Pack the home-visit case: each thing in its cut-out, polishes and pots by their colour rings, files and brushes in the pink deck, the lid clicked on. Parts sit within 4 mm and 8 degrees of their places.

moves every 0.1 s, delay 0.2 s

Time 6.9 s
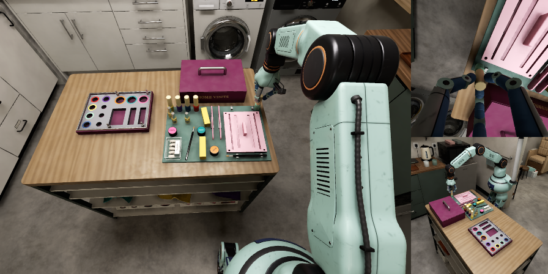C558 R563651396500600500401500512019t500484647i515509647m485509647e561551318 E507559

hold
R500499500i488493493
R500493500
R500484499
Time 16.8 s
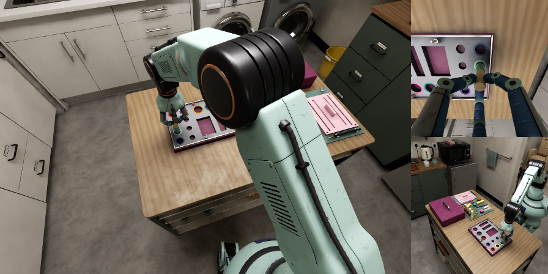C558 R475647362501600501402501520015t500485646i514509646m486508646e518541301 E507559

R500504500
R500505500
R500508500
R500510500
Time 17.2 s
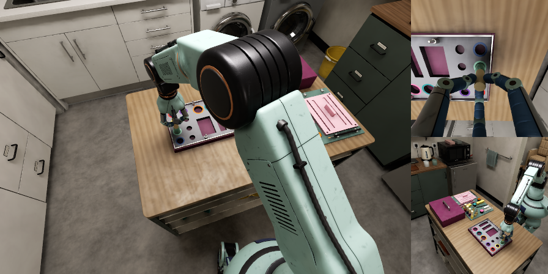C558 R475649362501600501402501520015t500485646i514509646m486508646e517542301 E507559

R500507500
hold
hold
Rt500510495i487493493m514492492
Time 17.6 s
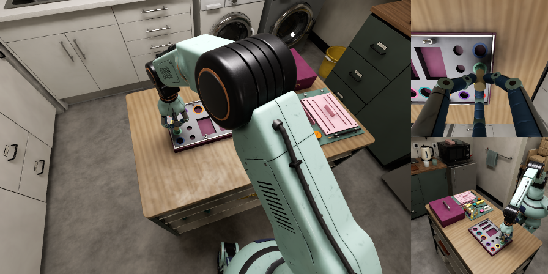C558 R475652363501600501402501520015t500485646i514509646m486508646e517544302 E507559

Rt500504499i496497498m505497498
Rt500499500i501501500m499500500
Rt500497500i503502500m497501500
Rt500495500i504502500m496502500
Rt500492500i506503500m494504500
Ri504502500m496503500
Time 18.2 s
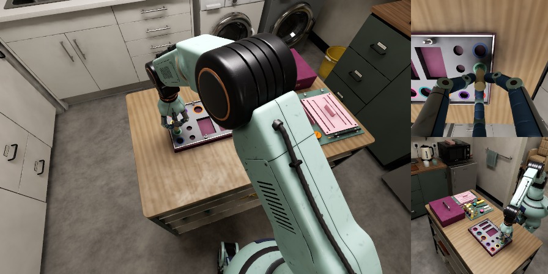C558 R475652363501600501402501520021t500483646i516510646m484509646e517544302 E507559

hold
R500499500t500499500
R500492500
R501484501
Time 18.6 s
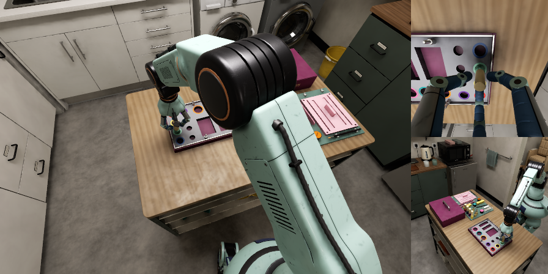C558 R475652362501600501402501520032t500476646i520512646m479512646e517544302 E507559

R507476503i501500500
R516474506
R530482511500502500500
R542493516500504500500
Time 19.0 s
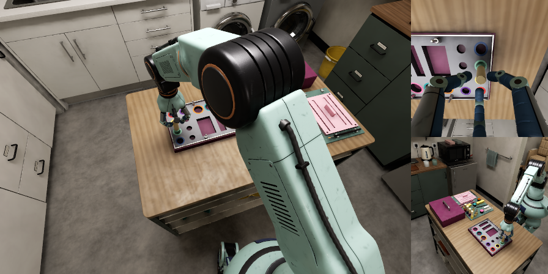C558 R477645363501600501402501520033t500476646i521512646m479512646e519540300 E507559

R546498519500505500500
R547499519500505500500
R547500519500506500500
R547500519500507500500
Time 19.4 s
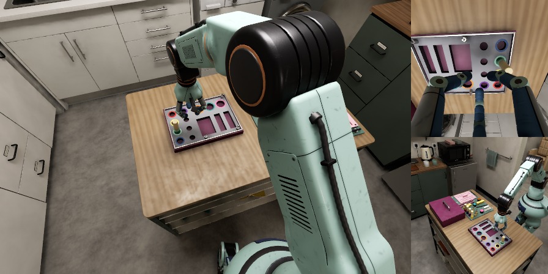C558 R496640371500600501403500526033t500475646i521512646m479512646e530536302 E507559

R547500519500508500500
R547501518500507500500
R547501519500507500500
R547501519500508500500
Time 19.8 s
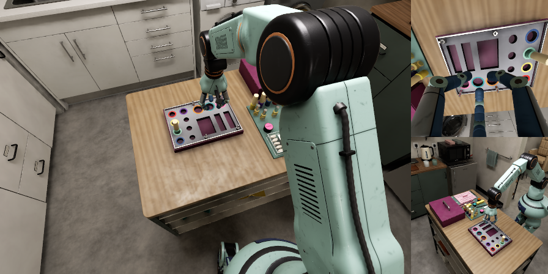C558 R514640378500600501406500535033t500475646i521512646m479512646e538536305 E507559

R547501518500507499500
R547502518500506499500
R546502519500506500500
R544502518500505500500
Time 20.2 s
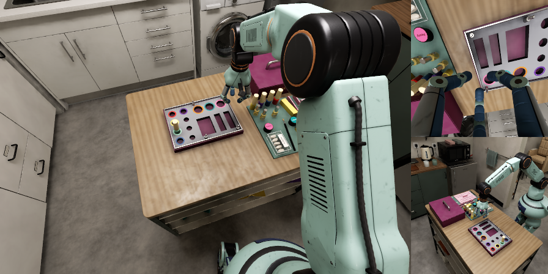C558 R535641386500600500411500545033t500475646i521512646m479512646e547540310 E507559

R538501515500503500500
R528501510500502500500
R517500507
R509500504
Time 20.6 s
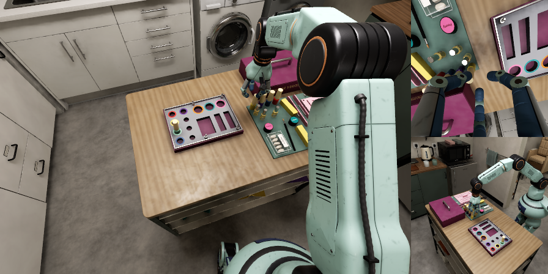C558 R555641395499600500414499551033t500475646i521512646m479512646e557546315 E507559

hold
hold
R500500500
hold
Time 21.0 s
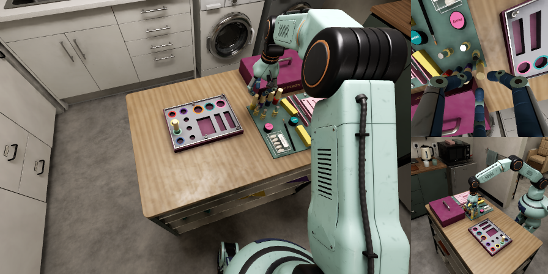C558 R559641396499600500415499552033t500475646i521512646m479512646e559547316 E507559

hold
R499506500
R498512501500500499500
R498516501
R499518500
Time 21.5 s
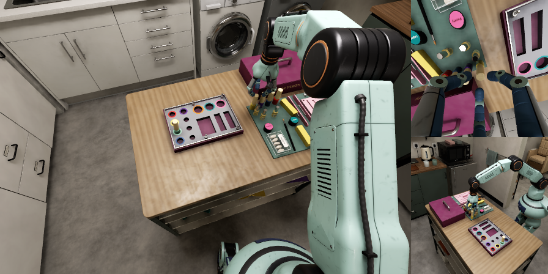C558 R558644396500600500415500552033t500475646i521512646m479512646e558548316 E507559

R500515500
R500511500
hold
hold
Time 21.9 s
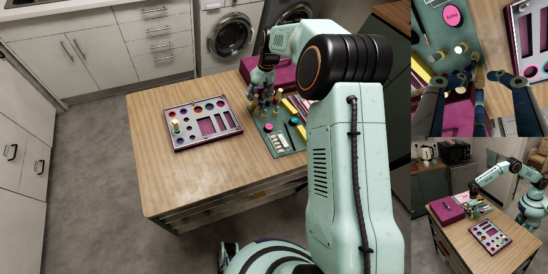C558 R558650396500600500414500552033t500475646i521512646m479512646e558551318 E507559

R500500500
hold
Rt500505500i497498500m504498500
hold
Rt500505500
Rt500505500i497498500m504498500
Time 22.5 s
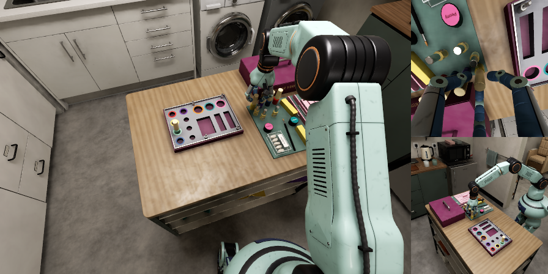C558 R558651396500600500414500552031t500477646i521512646m480512646e558552318 E507559

Rt500505500i497498500m504498500
Rt500505500m504498500
Rt500502500i497498500m501499500
Rt500499500i497498501m499500500
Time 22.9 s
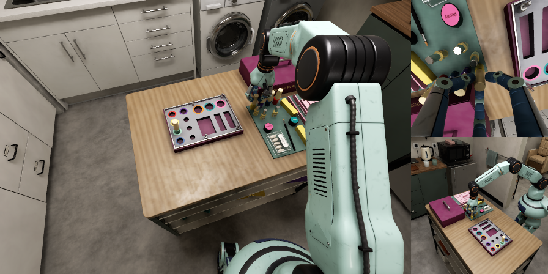C558 R558651396500600500414500552020t500483647i517510646m484509646e558552318 E507559

Rt500501499i500501500m501499499
Rt500508497i494497497m509495496
Rt500513494i489494493m515492492
Ri488493493m514492493
R499498500t500510495m513491493
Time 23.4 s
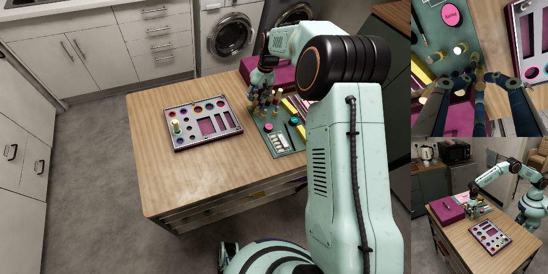C558 R558651396500600500414500552017t500485646i515509646m485509646e558551318 E507559

R497492499
R492486498
R478484494
R463485491
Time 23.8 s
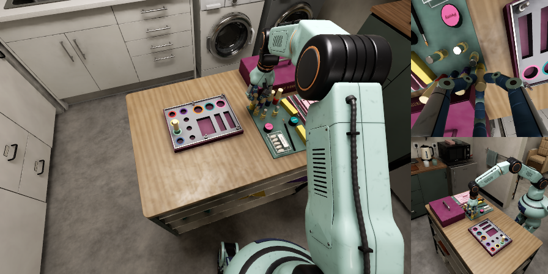C558 R558649396500600500415500552015t500486646i515509646m487509646e558551318 E507559

R453489488
R449492488
R448495487
R448496487500501501500
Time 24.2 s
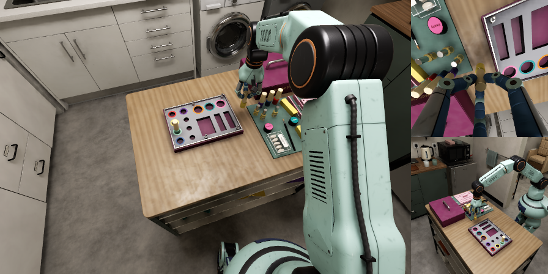C558 R540643392501600500415500552015t500486646i515509646m487509646e548544313 E507559

R447497487
R447498487
R447499487499500500500
R449500487
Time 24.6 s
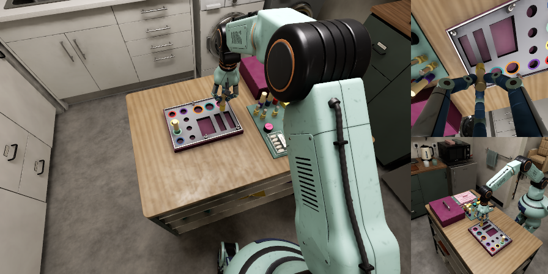C558 R517641386500600500415500553015t500486646i515509646m487509646e537543310 E507559

R449501487
R448501487
R448502487
R449504487i489492494
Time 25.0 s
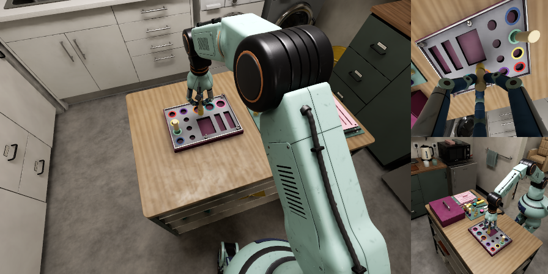C558 R494641380501600500415501553015t500486646i515509646m487509646e526545308 E507559

R458506490
R469508492i487492493m513491492
R484508496i488493493m512492493
R495507499
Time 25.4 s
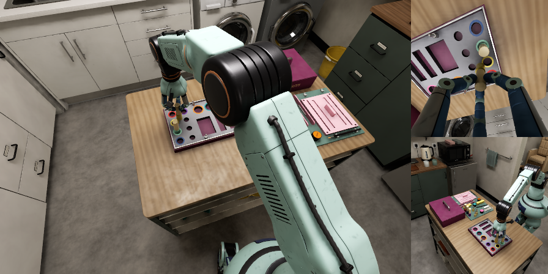C558 R474644375501600500415501553015t500486646i515508646m487509646e516551307 E507559

hold
hold
R500500500
hold
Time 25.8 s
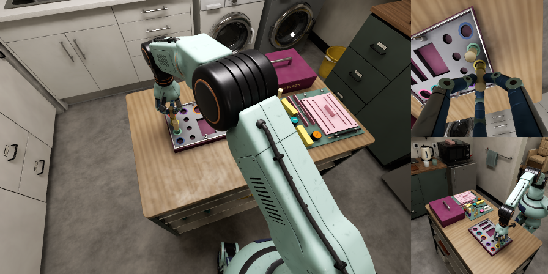C558 R471646374500600500415501553015t500486646i515508646m487509646e515552307 E507559

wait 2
R502502500
R503503501
R502503501
R500503500
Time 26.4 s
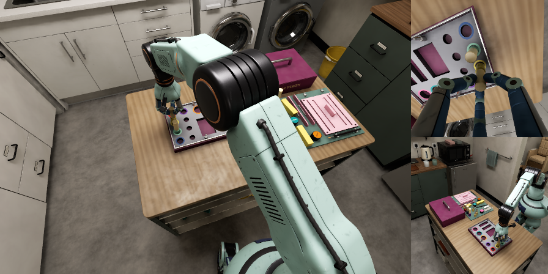C558 R472647374500600500415501553015t500486646i515508646m487509646e515552307 E507559

R500503500
R500503500
R500504500
R500505500
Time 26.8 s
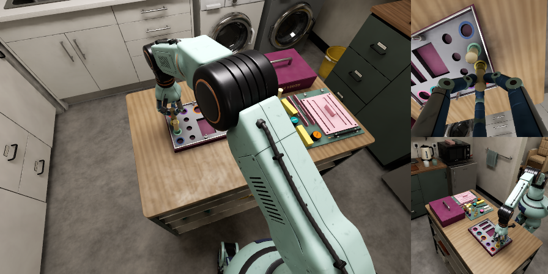C558 R472648374500600499415501553015t500486646i515508646m487509646e515553307 E507559

R500507500
R500509500
R500507500
hold
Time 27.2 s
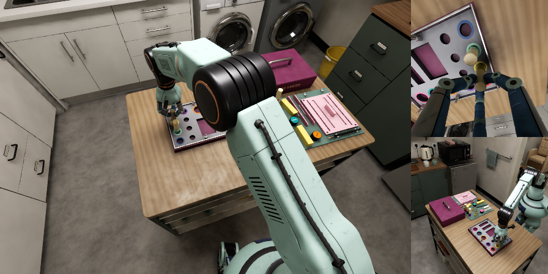C558 R472651374500600500415501553015t500486646i515508646m487509646e515555308 E507559

hold
R500501500t500507497i491495495m509493495
Rt500502499i497498499m503498499
Rt500499500i501500500m499501500
Rt500497500i503502500m497502500
Rt500495500i504503500m496502500
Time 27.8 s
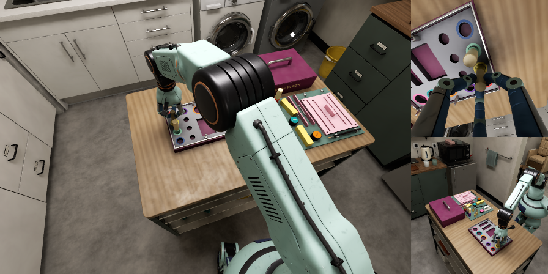C558 R472652374500600500415501553017t500485646i516509646m486509646e515555308 E507559

Rt500491500i507504500m493503500
Ri505503501m495502500
Rt500496500i501501501
R500499500
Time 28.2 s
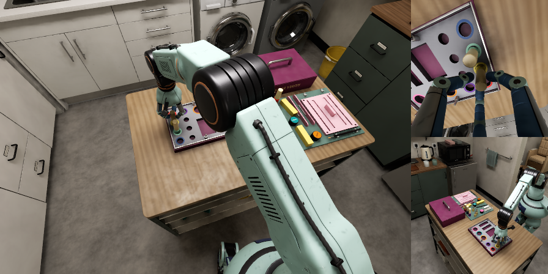C558 R472652374500600500415501553032t500477646i522512646m480512646e515555308 E507559

R500491500
R502482500
R510474502
R521471505
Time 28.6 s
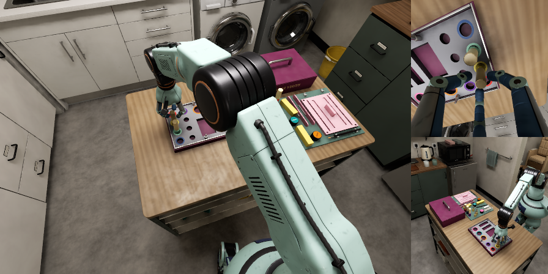C558 R472649374500600500415500553033t500476646i521512647m479512646e515554308 E507559

R536478509
R547489512
R552495514
R553496514
